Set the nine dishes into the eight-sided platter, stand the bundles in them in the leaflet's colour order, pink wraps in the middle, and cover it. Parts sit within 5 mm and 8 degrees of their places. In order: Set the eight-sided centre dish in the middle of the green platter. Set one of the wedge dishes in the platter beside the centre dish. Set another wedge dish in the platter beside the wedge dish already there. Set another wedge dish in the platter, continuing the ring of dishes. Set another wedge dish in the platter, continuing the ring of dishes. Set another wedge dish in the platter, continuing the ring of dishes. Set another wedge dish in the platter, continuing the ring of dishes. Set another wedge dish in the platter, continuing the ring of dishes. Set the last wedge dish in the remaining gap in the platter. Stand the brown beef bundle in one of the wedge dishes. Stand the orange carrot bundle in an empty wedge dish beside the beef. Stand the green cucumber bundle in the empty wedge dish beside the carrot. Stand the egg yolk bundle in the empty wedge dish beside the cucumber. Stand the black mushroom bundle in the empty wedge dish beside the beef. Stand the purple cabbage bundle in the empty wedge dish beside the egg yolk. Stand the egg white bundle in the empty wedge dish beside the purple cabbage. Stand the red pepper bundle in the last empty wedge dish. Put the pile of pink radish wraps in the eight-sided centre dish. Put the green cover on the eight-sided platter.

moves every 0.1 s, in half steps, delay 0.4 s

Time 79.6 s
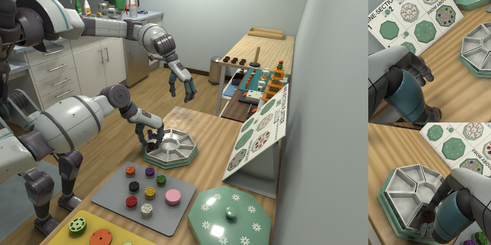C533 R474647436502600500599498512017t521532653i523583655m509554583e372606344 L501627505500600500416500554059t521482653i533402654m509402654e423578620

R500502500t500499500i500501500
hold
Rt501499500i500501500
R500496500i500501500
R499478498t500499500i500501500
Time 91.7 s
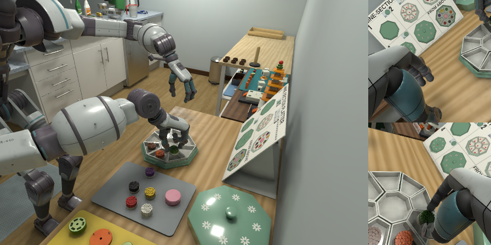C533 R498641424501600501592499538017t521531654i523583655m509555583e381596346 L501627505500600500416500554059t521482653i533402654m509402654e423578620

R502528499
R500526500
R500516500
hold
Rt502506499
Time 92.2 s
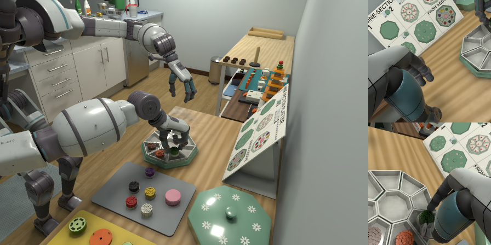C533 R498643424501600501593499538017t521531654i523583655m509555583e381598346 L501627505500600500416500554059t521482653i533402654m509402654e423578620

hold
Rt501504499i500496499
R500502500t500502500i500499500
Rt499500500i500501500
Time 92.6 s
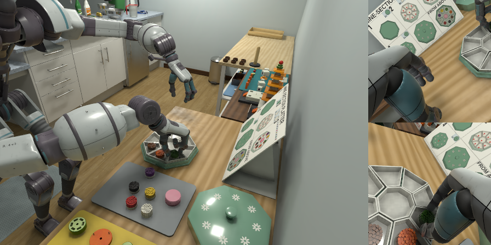C533 R498647424501600501593499538017t521531654i523582655m509555583e380599346 L501627505500600500416500554059t521482653i533402654m509402654e423578620

Rt499499500
Ri500501500
Rt500499500i500501500
R500500500t500497500i500504500
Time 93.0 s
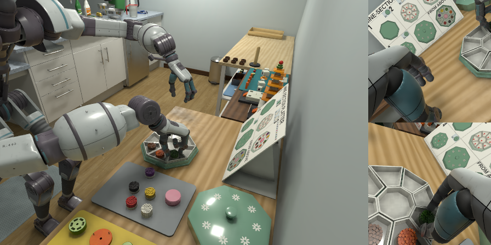C533 R498647424501600501593499538018t522531654i523583656m509555583e380599346 L501627505500600500416500554059t521482653i533402654m509402654e423578620

R499480498t499495500i499506500
R496460491500502500500t500498500i500503500
R485460459499508498500t500497500i499504500m500500503
R469480422500512500500t500496499i499504499m500500506
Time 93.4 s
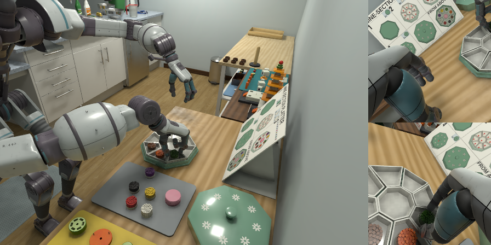C533 R498647424501600501593499538020t521529654i523584655m509555583e380599346 L501627505500600500416500554059t521482653i533402654m509402654e423578620

R458492394500516500500t500497499i499503499m500500507
R455494386500518500500t501500500m500500506
R455496385501518502500t500501500
R456496388501518502500
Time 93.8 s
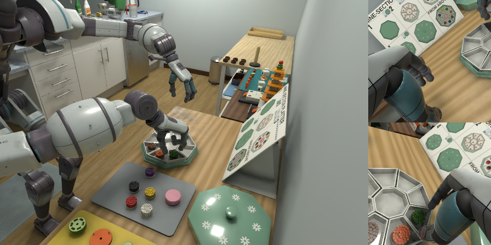C533 R496640418502600500594498534026t521526654i522589656m509555585e378596344 L501627505500600500416500554059t521482653i533402654m509402654e423578620

R459498398500516500500m500500501
R466502415500514500500
R478512442
R489522470499504503500
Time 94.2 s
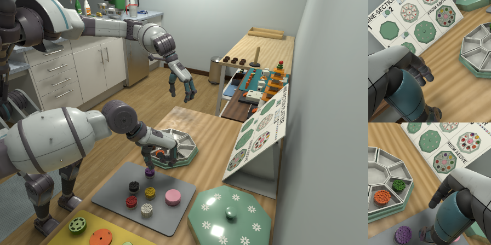C533 R485639391502600501598498520028t521524653i522592655m509554592e358593329 L501627505500600500416500554059t521482653i533402654m509402654e423578620

R496518491
hold
hold
hold
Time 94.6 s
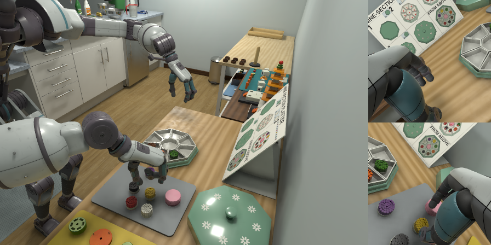C533 R479641378502600501599498513028t521525653i522592655m509554592e349592325 L500626505500600500416500554059t521482653i533402654m509402654e423578620

R500514500
R500530500500502500500t500501500i500499500
R500538500t500505500i500495500
R500534500
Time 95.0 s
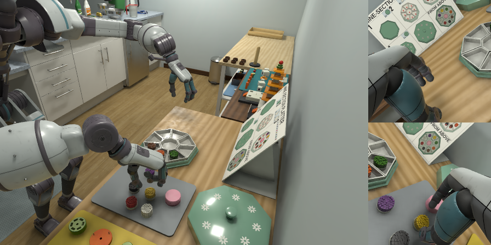C533 R479642378501600500599499513028t521525653i522592655m509554592e349593325 L501627505500600500416500554059t521482653i533402654m509402654e423578620

R500520500t500504500i500495500
Rt500504500i500495500
Ri500495500
R500500500t500504500i501495500
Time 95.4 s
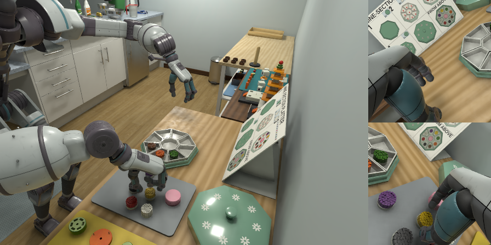C533 R479649378501600500599499512023t521528653i522588655m509554592e348595326 L501627505500600500416500554059t521482653i533402654m509402654e423578620

Rt500501500i500498500
Rt501504499i501496499m500500498
Rm500499496
Rt501506499i501494499
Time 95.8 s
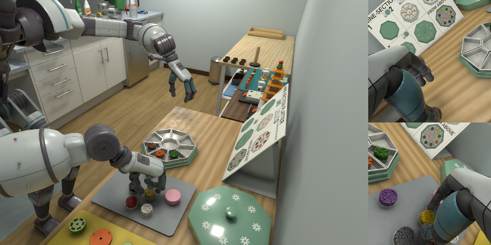C533 R480649378501600500599499512018t521530653i523584655m509554592e348596326 L501627505500600500416500554059t521482653i533402654m509402654e423578620

R500496500t500505499m500500496
R500478500i500495499m500500496
R504456505m500500496
R514442525
R526444552m500501498
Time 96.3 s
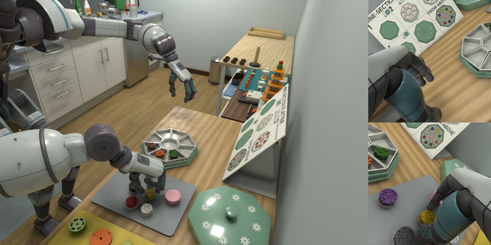C533 R480649377501600500599499512016t522532653i523583655m509554589e348596326 L501627505500600500416500554059t521482653i533402654m509402654e423578620

R544464582500500500500
R556486603
R561498616
R561498618
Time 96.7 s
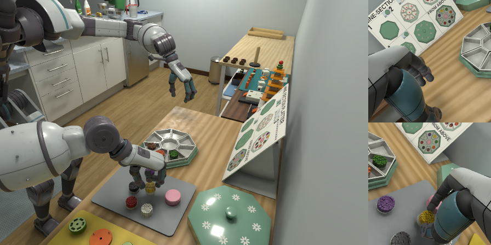C533 R481642379502600500599498512015t521532653i523582655m509554585e350593326 L501626505500600500416500554059t521482653i533402654m509402654e423578620

R561498618
R561500616
R555502606499498498500
R547506591
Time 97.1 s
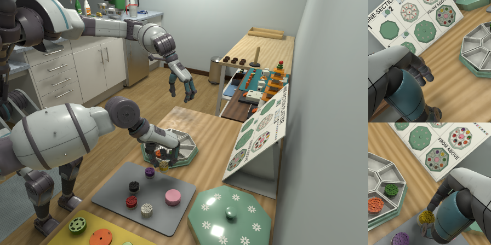C533 R491637400501600501599499512015t521532653i523582655m509555583e367594335 L501627505500600501416500554059t521482653i533402654m509402654e423578620

R532516563
R517522534
R506518511
R501506504
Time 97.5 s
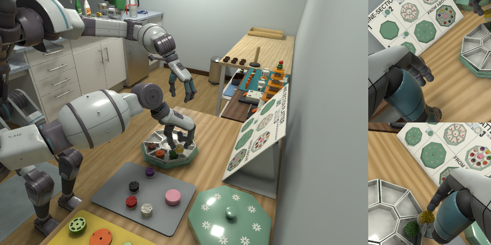C533 R504637424501600501599499513015t521533653i523581654m509555583e386596350 L501627505500600501416500554059t521482653i533402654m509402654e423578620

hold
hold
R497512499
R497524497500502500500
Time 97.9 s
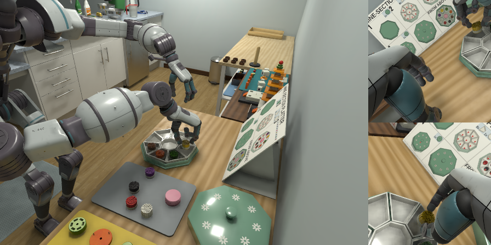C533 R509640433501600500599499513015t521533653i523581654m509555583e392597357 L501627505500600501416500554059t521482653i533402654m509402654e423578620

R499530496
R499524498
R500514500
hold
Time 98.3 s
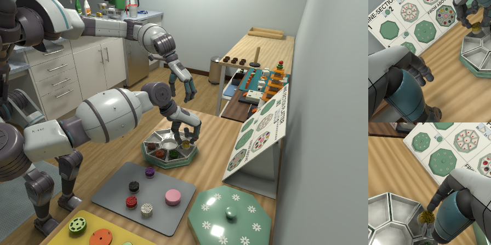C533 R509642433501600500599499513015t521533653i523581654m509555583e392599357 L501627505500600500416500554059t521482653i533402654m509402654e423578620

hold
hold
R500502500t501502500i500498500
Rt501500500i500499500
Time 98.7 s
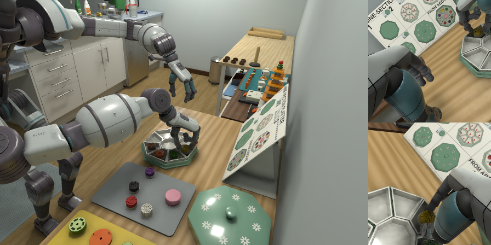C533 R509646433501600500599499512015t521533653i523581654m509555583e391600358 L501627505500600500416500554059t521482653i533402654m509402654e423578620

R500502500t500499500i500501500
hold
Rt500499500i500501500
R500496500t500499500i500502500e499506503
R499478498t500498500i500502500
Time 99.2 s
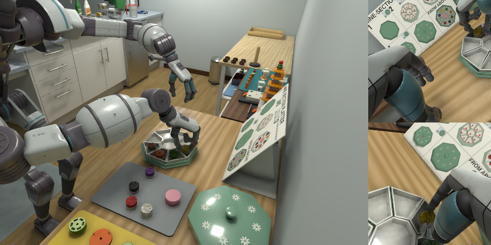C533 R509647433502600500599498512016t522532653i523582655m509555583e391600358 L501627505500600500416500554059t521482653i533402654m509402654e423578620

R493460492t500499500i500501500
R469460463t500496500i499504500m500500502
R441478433t500495500i499506500m500500505
R421492410m500500507
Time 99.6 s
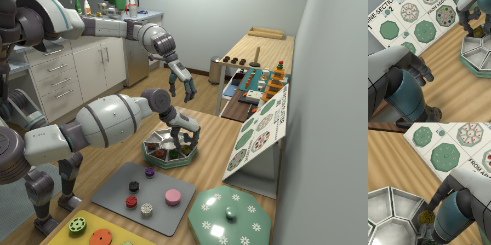C533 R508646433501600500599499512018t521531653i523584655m509555583e391601358 L501627505500600500416500554059t521482653i533402654m509402654e423578620

R415496404m499500506 L499498498500500500500
R414498402i500501500m499500504
R415498404i500501500
R415498404m500500502
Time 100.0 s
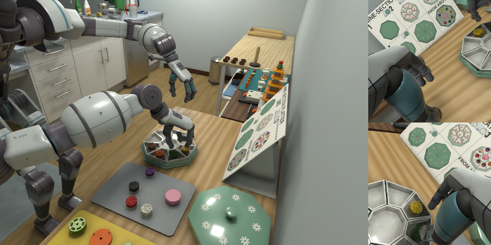C533 R500639423502600500599498512025t521527653i522589655m509555587e385598350 L501627505500600500416500554059t521482653i533402654m509402654e423578620

R417498403
R422500412
R434504427501498502500
R456514450
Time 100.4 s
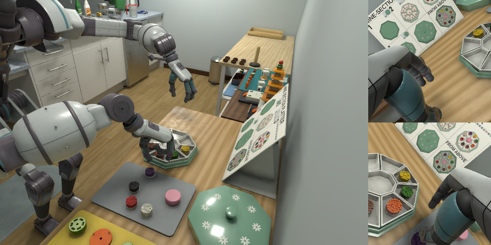C533 R482639403503600500599497512027t521525653i522591655m508554592e364596334 L501627505500600500416500554059t521482653i533402654m509402654e423578620

R477522472
R492516490
R499506498
hold
